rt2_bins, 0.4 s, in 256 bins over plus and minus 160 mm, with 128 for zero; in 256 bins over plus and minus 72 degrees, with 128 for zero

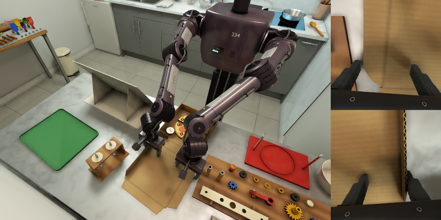R 658 -77 14, 1 1 -100, 0 -100 -1, 60. L 656 107 23, 0 -5 -100, 0 -100 5, 84. Base. Camera 974 203 750, -57 -38 -73, -56 83 0

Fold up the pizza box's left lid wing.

0 128 128 128 128 128 128 117 128 119 127 127 128 128 60 128 128 128
